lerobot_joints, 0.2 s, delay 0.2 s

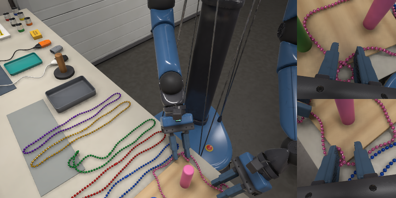R joints -28 3 69 10 -24 167, 523 41 36, 62 41 -67, 56 -83 0, 28. L joints 13 17 49 54 -59 86, 585 173 36, 42 -61 -67, -82 -57 0, 29. Torso joints 817. Camera 892 86 662, -63 -27 -73, -39 92 0
{"right_j1.pos": -28.4, "right_j2.pos": 3.1, "right_j3.pos": 68.6, "right_j4.pos": 9.9, "right_j5.pos": -24.2, "right_j6.pos": 167.3, "right_grip.pos": 30, "left_j1.pos": 12.9, "left_j2.pos": 17.4, "left_j3.pos": 49.3, "left_j4.pos": 53.8, "left_j5.pos": -58.7, "left_j6.pos": 85.5, "left_grip.pos": 30, "t1.pos": 816.5}

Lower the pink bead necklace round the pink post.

{"right_j1.pos": -28.4, "right_j2.pos": 1.6, "right_j3.pos": 74.4, "right_j4.pos": 8.5, "right_j5.pos": -28.4, "right_j6.pos": 168.8, "right_grip.pos": 30, "left_j1.pos": 12.8, "left_j2.pos": 14.9, "left_j3.pos": 57.2, "left_j4.pos": 51.4, "left_j5.pos": -62.0, "left_j6.pos": 90.5, "left_grip.pos": 30, "t1.pos": 816.6}
